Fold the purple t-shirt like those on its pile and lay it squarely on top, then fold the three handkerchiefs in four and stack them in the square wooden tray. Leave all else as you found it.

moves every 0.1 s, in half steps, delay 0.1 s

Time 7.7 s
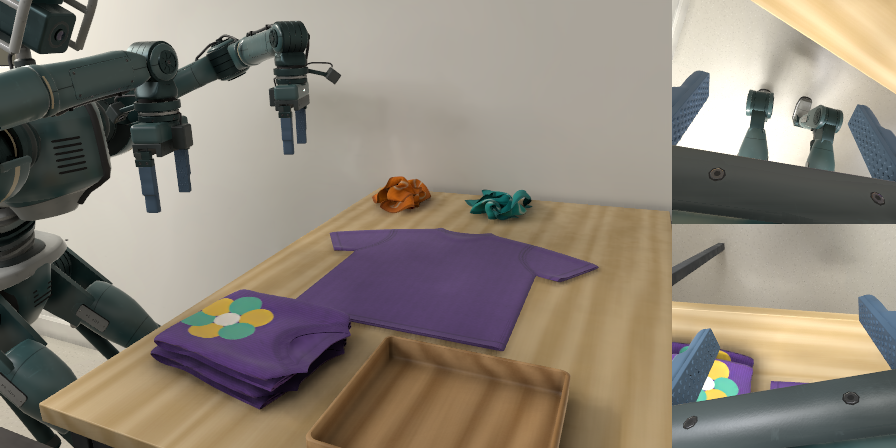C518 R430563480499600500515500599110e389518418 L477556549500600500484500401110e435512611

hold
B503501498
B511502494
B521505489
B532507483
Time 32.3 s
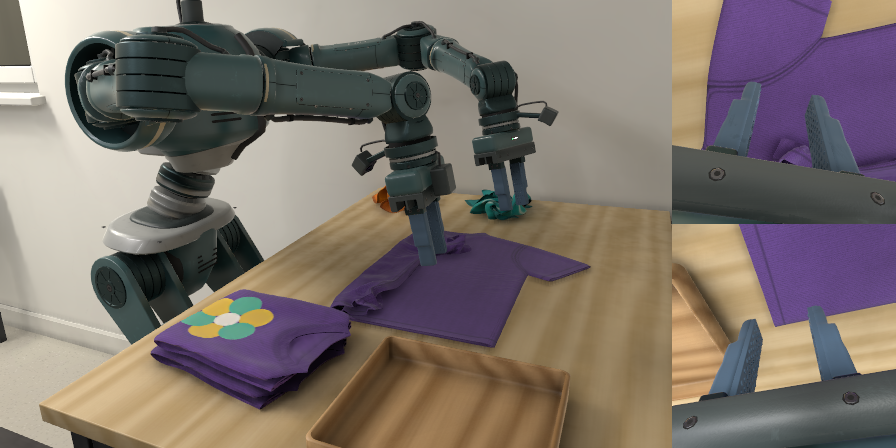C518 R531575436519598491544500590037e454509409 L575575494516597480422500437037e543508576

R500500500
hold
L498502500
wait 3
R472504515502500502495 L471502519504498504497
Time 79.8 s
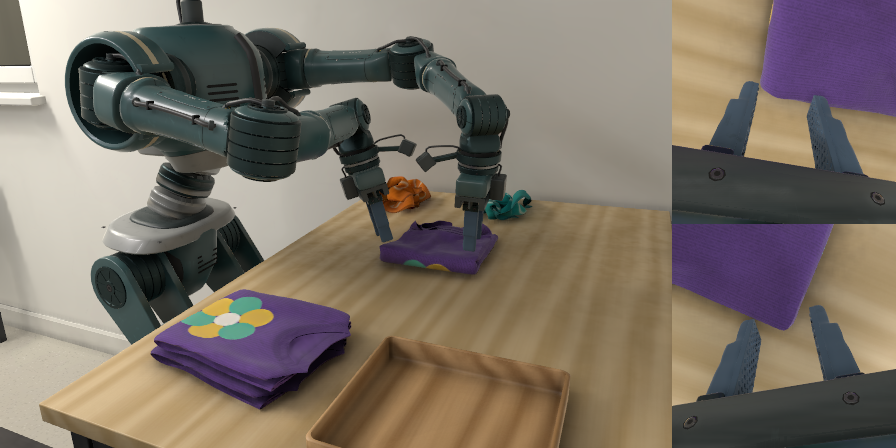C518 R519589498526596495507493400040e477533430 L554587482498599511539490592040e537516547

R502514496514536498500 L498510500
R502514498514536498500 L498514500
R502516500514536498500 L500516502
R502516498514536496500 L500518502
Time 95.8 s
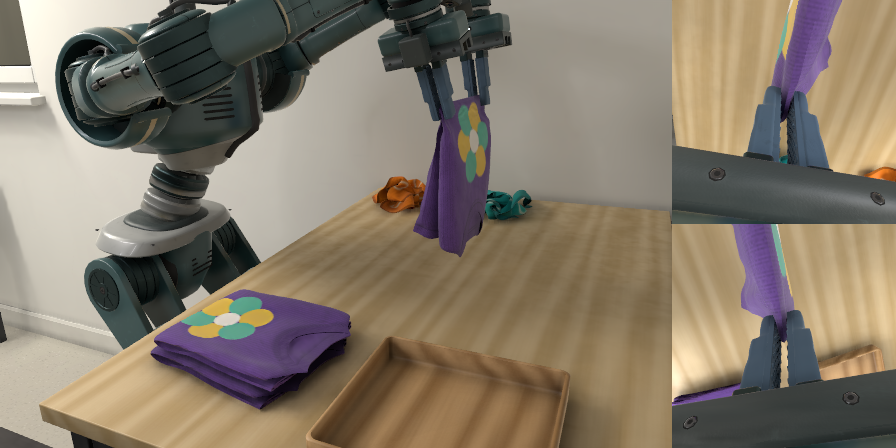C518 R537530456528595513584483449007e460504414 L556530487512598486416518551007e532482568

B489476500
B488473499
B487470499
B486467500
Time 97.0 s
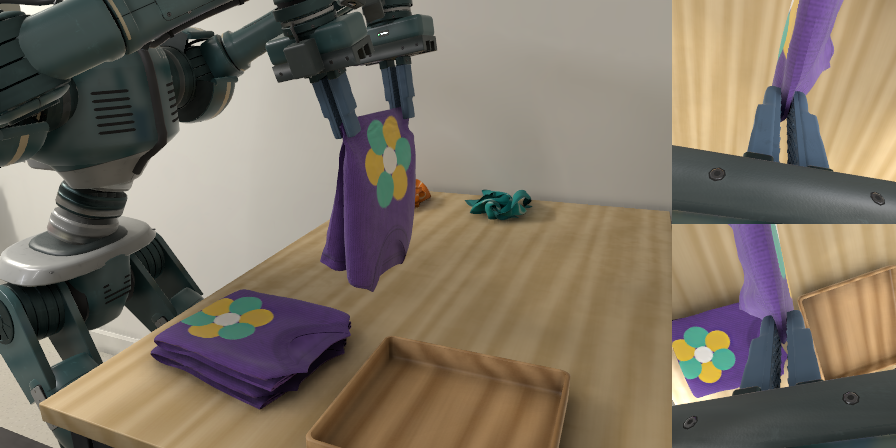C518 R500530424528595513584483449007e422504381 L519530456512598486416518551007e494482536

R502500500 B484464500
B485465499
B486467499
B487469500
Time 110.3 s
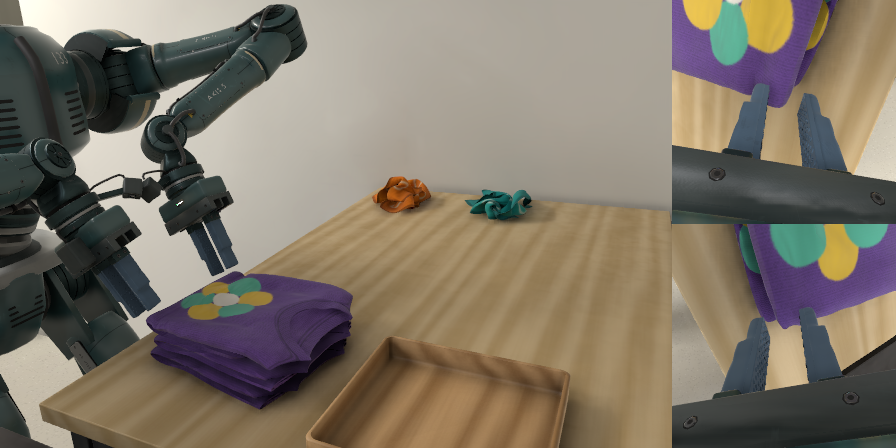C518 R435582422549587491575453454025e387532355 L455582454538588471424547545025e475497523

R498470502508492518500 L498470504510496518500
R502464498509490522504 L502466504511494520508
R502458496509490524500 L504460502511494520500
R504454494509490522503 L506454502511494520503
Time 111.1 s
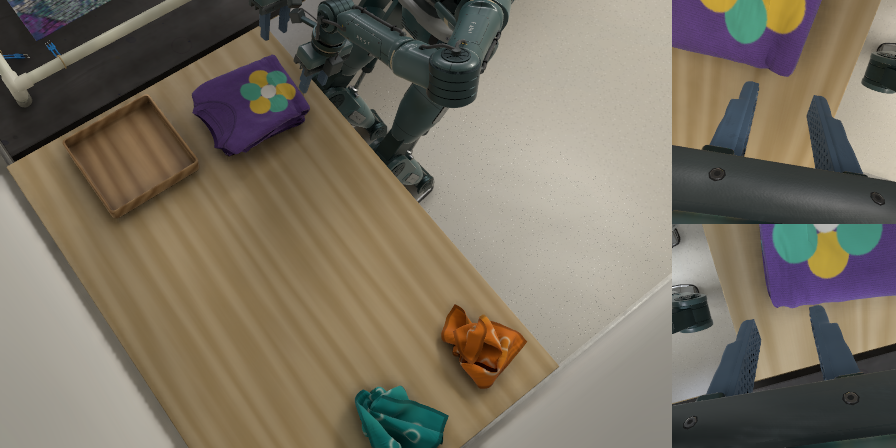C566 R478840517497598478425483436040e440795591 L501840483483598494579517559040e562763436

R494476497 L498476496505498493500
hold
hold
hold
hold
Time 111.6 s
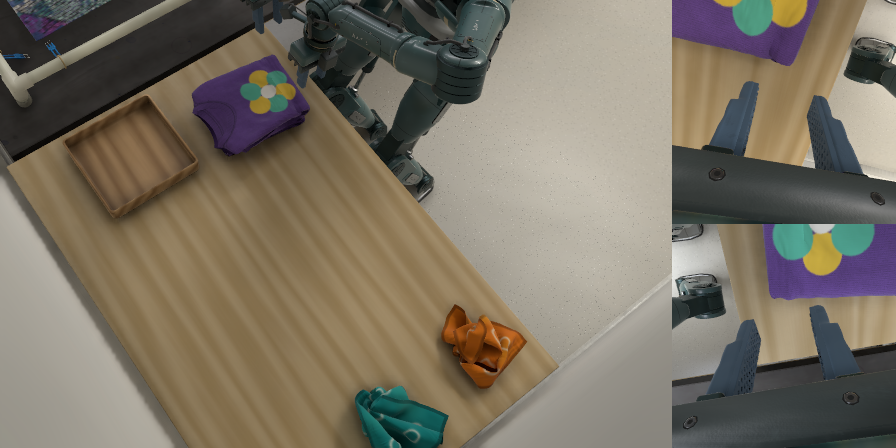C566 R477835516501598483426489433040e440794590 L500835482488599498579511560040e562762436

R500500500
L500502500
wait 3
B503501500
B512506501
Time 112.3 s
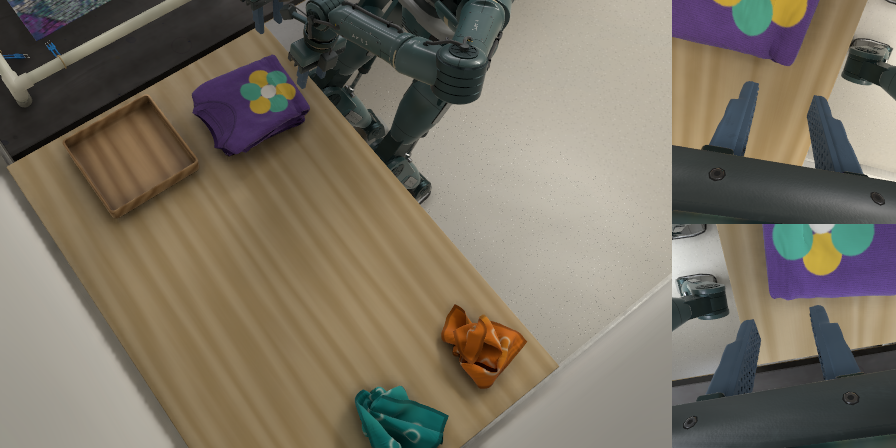C566 R477835516501598483426489433040e440794590 L500835482488599498579511560040e562762436

B526514501
B538522502
B547526502
B551528503
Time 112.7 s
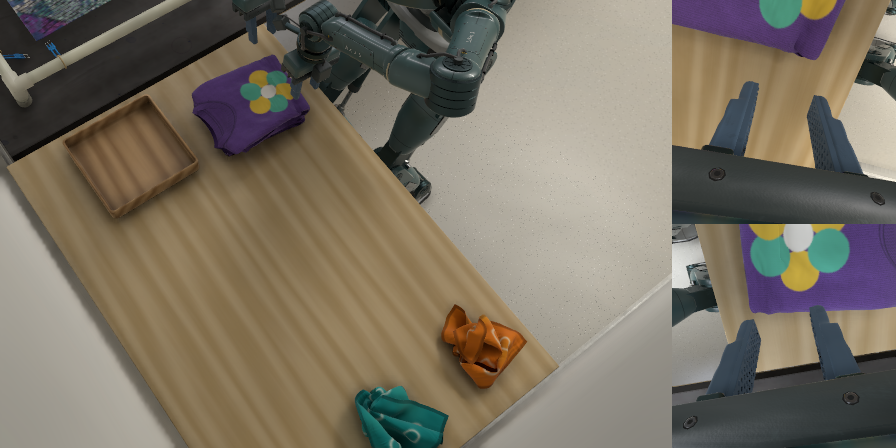C566 R471835503501598482426489433040e433794574 L495835470488599498579511561040e556762421

B551528502
B545525502
B536520502
B525514502
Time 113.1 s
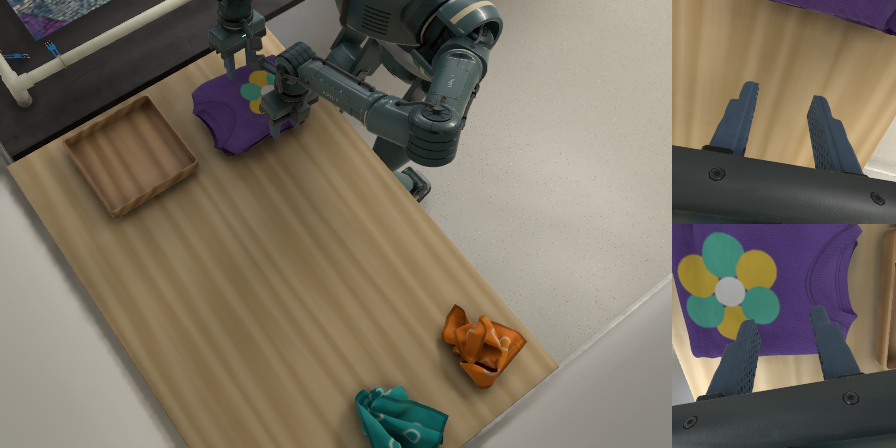C566 R463835483502599483427490433040e425794557 L486835449488599498578510561040e549762404

B512506500
hold
hold
hold
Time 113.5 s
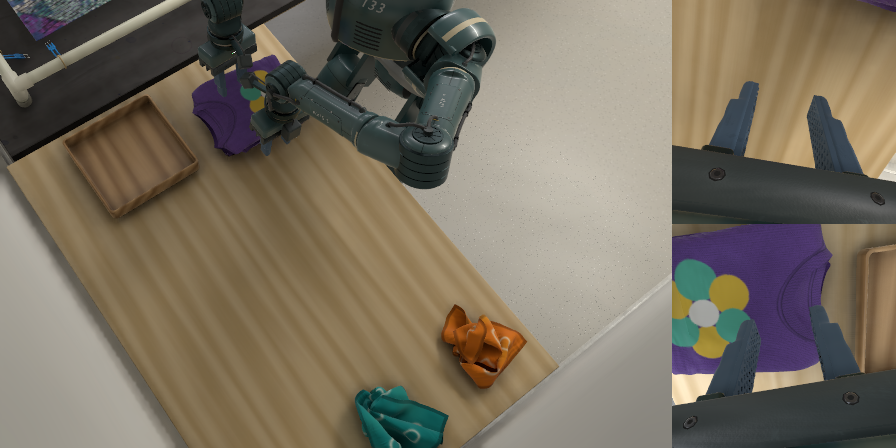C566 R460835476502598483427489433040e422794550 L483835443488599498578511561040e546762397

hold
hold
hold
L518498479502486499500
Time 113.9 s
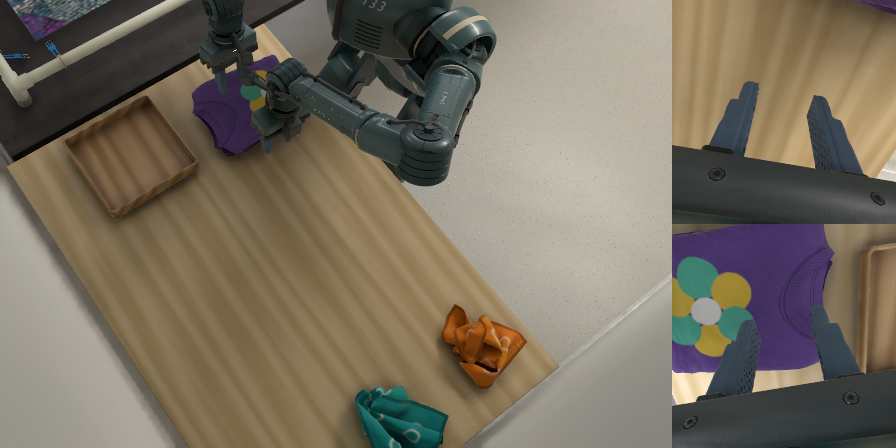C566 R460835476502598483427489433040e422794550 L484835443488599498578511561040e546762397

L534496457503472496500
L542496448503466496500
L542496448503464496500
L543496449503466496500e560508488
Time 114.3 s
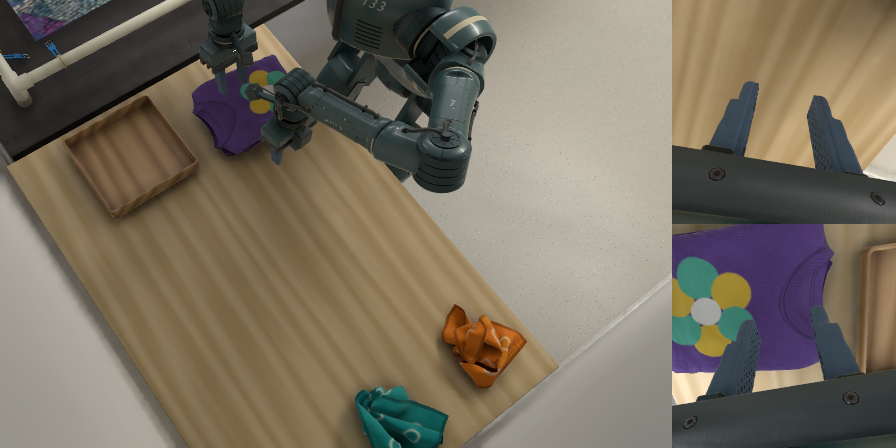C566 R460835476502598483427489433040e422794550 L490834434490600497565508576040e558764393

L544496451502466495500e559506491
L544496451503466496500e561506495
L544496451504466495500e561514495
L544496451504466495500e557518496
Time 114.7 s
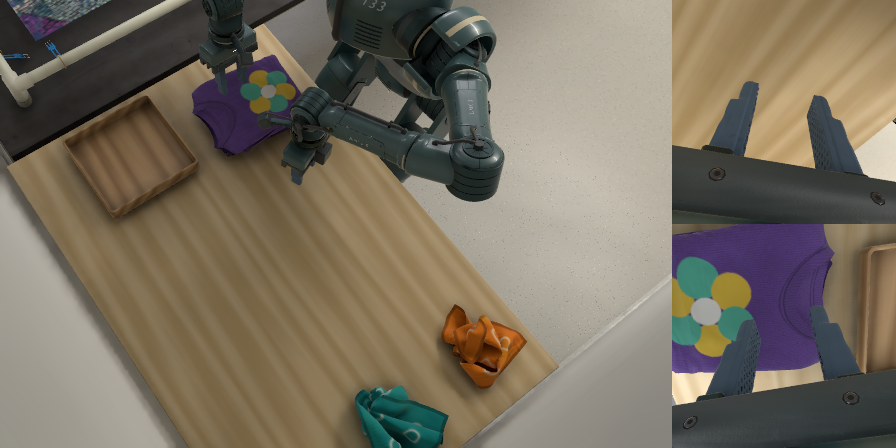C566 R460835476502598483427489433040e422794550 L500833424494600498544505590040e571766392

L542498452502466495500
L545498453502466495500
L545496453503466496500
L544496456503466496500
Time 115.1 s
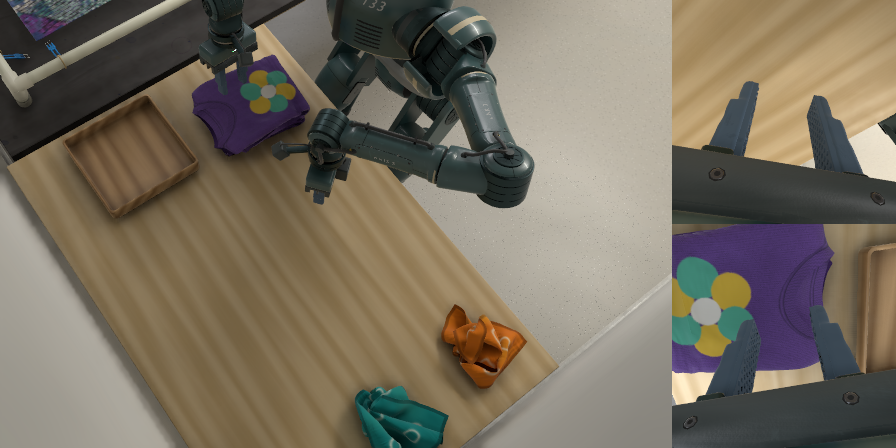C566 R460835476502598483427489433040e422794550 L509833414498600499520501598040e584771392

L544498456502464495500
L544498456501464497500
L547498457499466498500
L550498457500466500500
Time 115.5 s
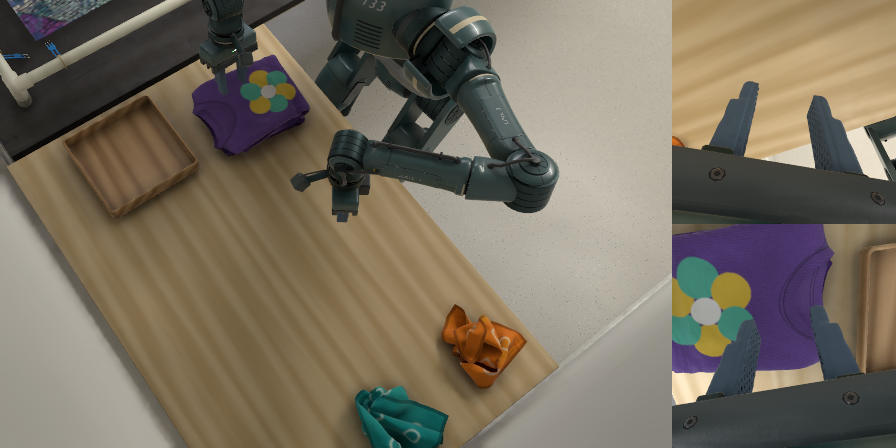C566 R460835476502598483427489433040e422794550 L519832404500600500493500600040e595777393

L549498460500466500500
L550496462500464500500
L553496463499464498500
L553498463499464498500
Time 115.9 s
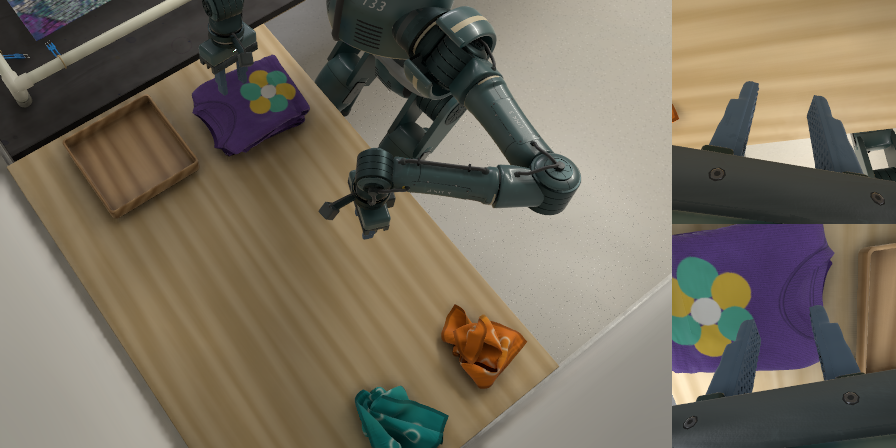C566 R460835476502598483427489433040e422794550 L530831395499600500468500595040e606786397

L554498466500464500500
L557498467500466500500
L557498467499466498500
L558498469499464498500
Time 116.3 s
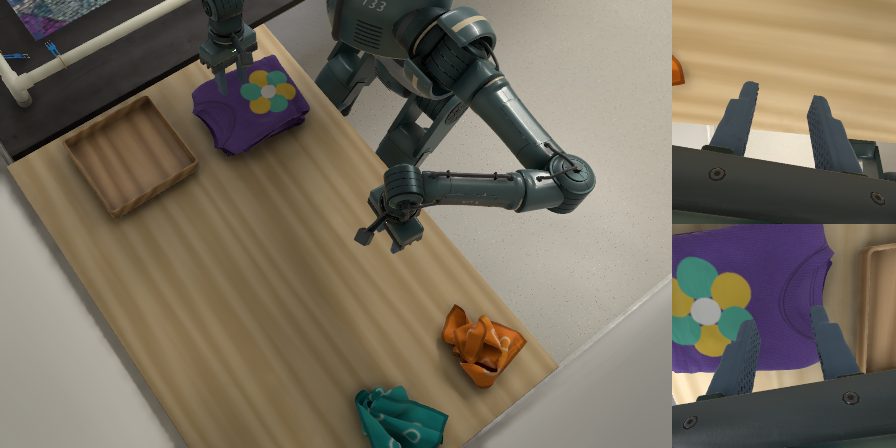C566 R460835476502598483427489433040e422794550 L540831389499600500447500585040e613792401

L561498470500464500500
L562498471500464500500
L562500471501464497500
L563498473501466497500e526518527
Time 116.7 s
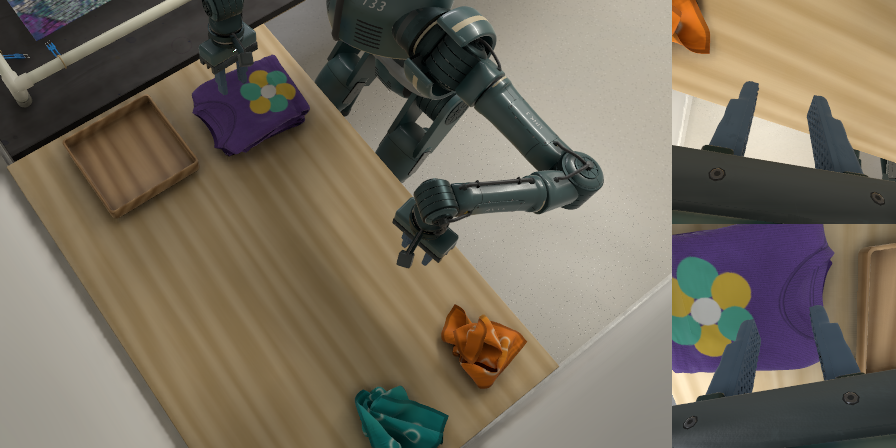C566 R460835476502598483427489433040e422794550 L555830381499600500424500565040e621802409

L564498475500466500500e528508530
L565498477500464500500e531502533
L564498475499464498500e530494531
L565498477499466498500e528492530
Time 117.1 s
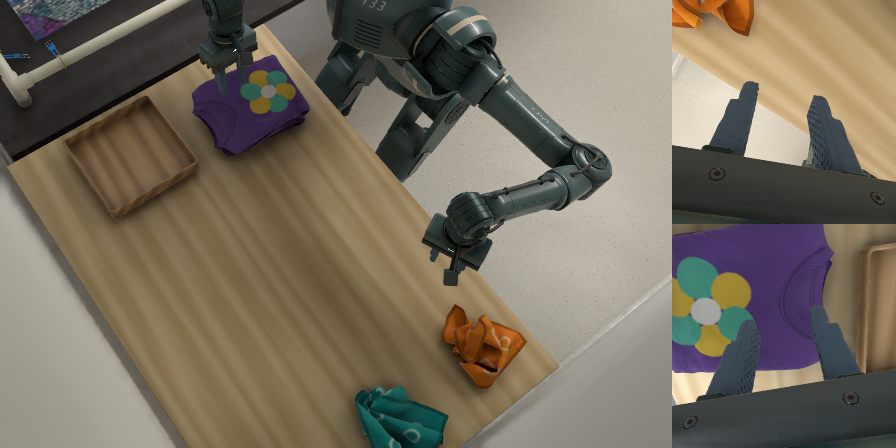C566 R460835476502598483427489433040e422794550 L568830376500600501410499543040e628802415

L561498478499468498500e525492530
L538500486500480500500e514494517
L515500494500492500500e507496508
hold
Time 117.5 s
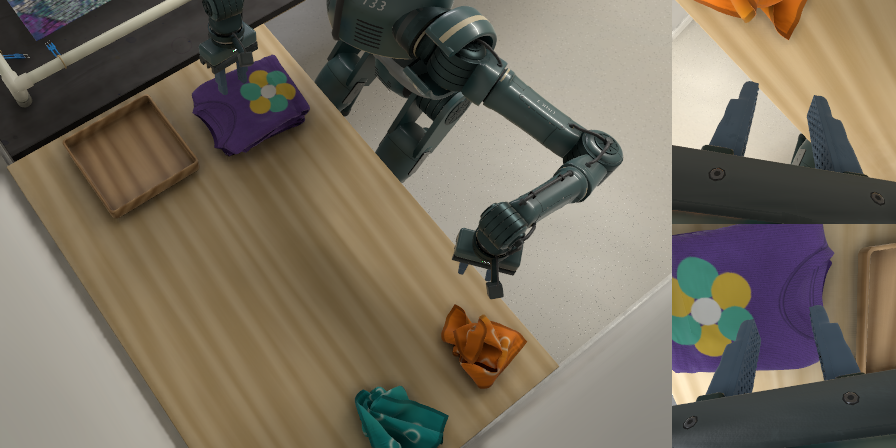C566 R460835476502598483427489433040e422794550 L579830372500600500403500525040e631801420

hold
L497530495499496498497e505490504
L493560488500492500500e509484509
L492572486500490500500
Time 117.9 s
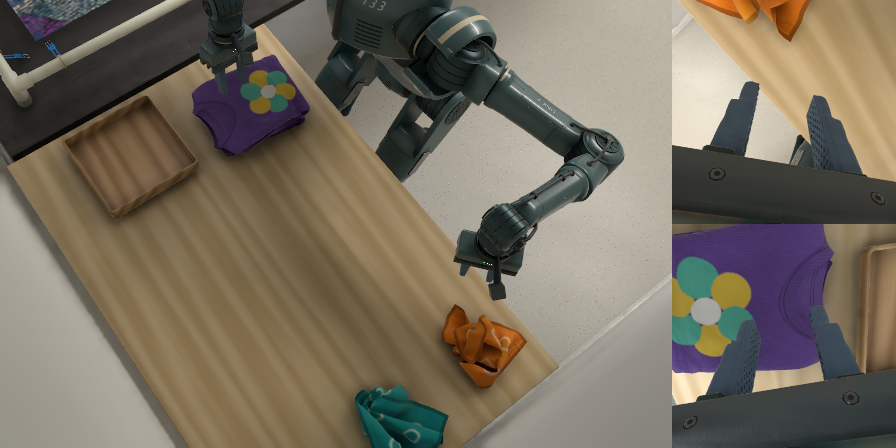C566 R460835476502598483427489433040e422794550 L578834372501600500403500523037e632799420

L495570487500488500500
L495564487498488501500
L496560488498488501496
L495558491500490500500
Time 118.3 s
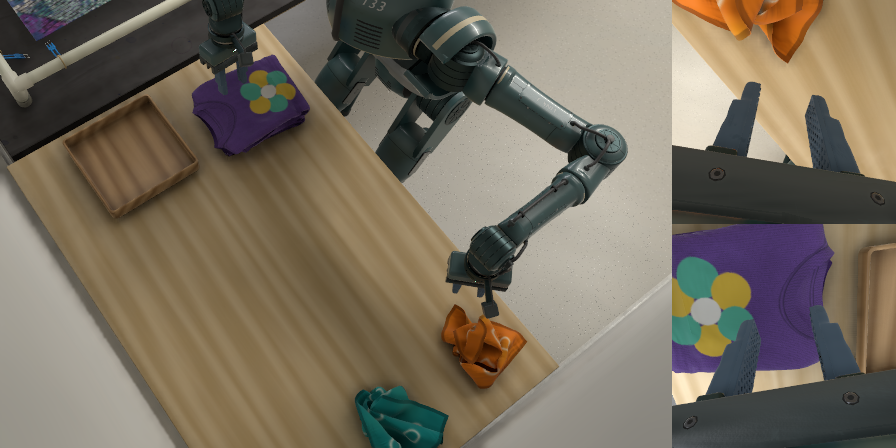C566 R460835476502598483427489433040e422794550 L577849369500600500401500514033e632798420

L496556493500490500500
L498550492500488500500e493504492
L499546494498490501500
L498542496498494501500
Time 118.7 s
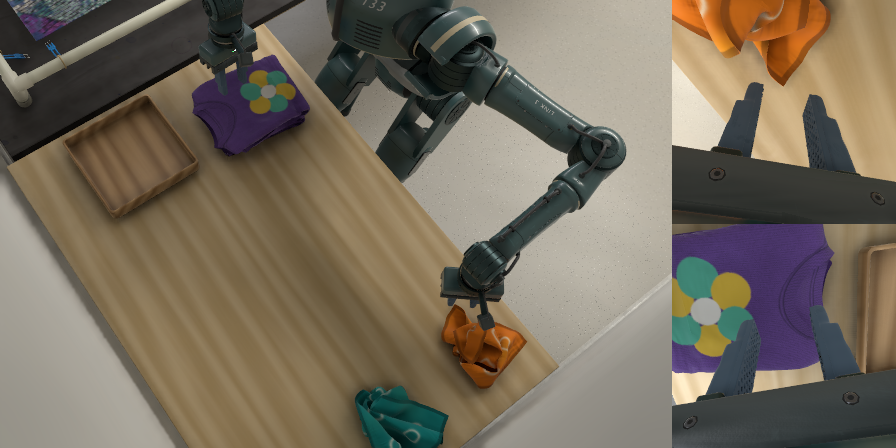C566 R460835476502598483427489433040e422794550 L576860367500600500400500506033e631798418

L499540498500498500497
L498538496500500500497
L499536498
L500534500
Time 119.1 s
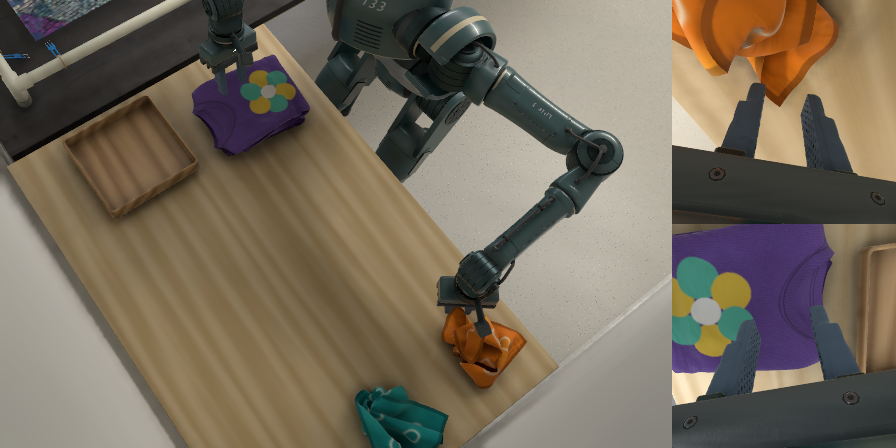C566 R460835476502598483427489433040e422794550 L576868366500600500400500504030e630797417

L501530497
L501526497
L500522500
L501514502
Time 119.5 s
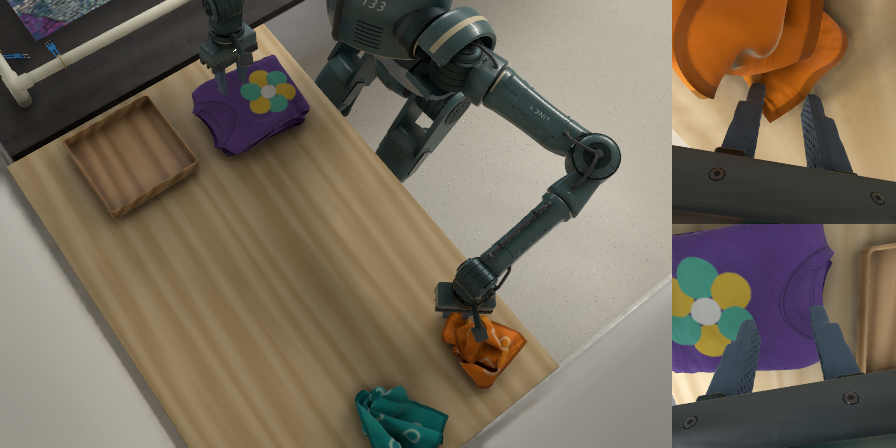C566 R460835476502598483427489433040e422794550 L576875366500600500400500504030e628797415

L500506500
hold
hold
L500506500500500500493
hold
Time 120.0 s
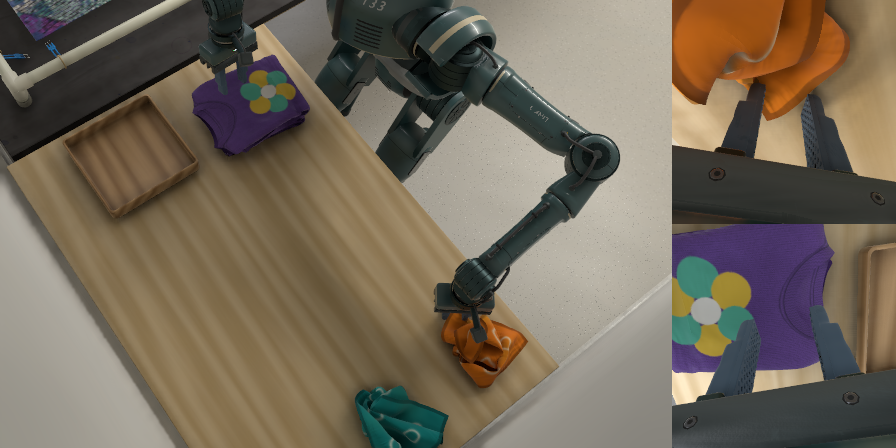C566 R460835476502598483427489433040e422794550 L576876366500600500400500504030e628797415

hold
hold
L500506500501500502493
hold
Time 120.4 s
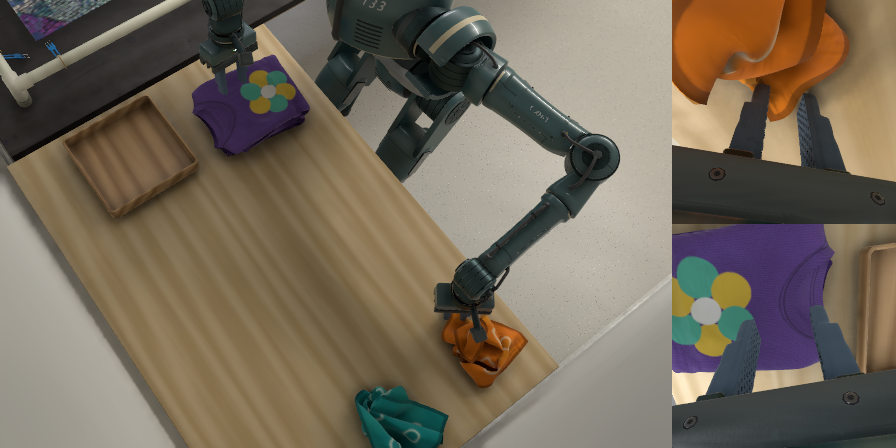C566 R460835476502598483427489433040e422794550 L576876366501600499400501504024e628797415

hold
hold
L498506501501500502494
hold
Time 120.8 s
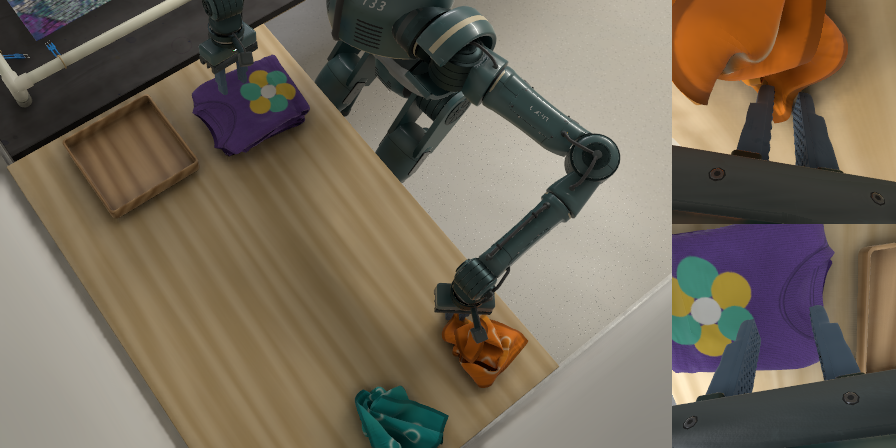C566 R460835476502598483427489433040e422794550 L576876366500600500400500504011e628797415

hold
hold
L500506500500500500496
hold
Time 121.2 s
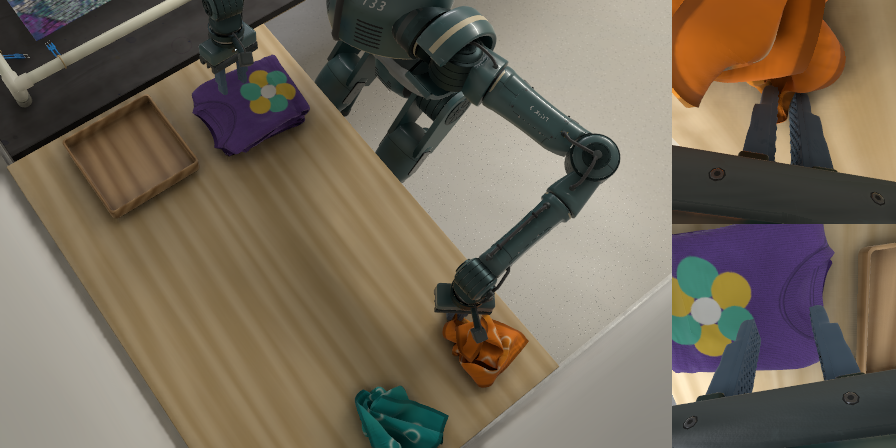C566 R460835476502598483427489433040e422794550 L576876366500600499400500504006e628797415

hold
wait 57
L498482501500510500500e507508510
L496456502498518501500
L496440500496520502495
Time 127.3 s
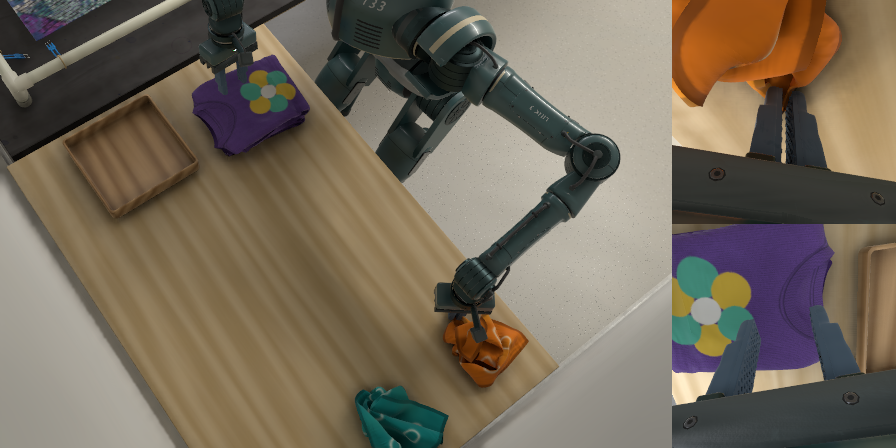C566 R460835476502598483427489433040e422794550 L576873366500600499400500509005e630798417

L496438500496518502500
L493440499496518502500
L490440499496520500500
L488440499496520500500
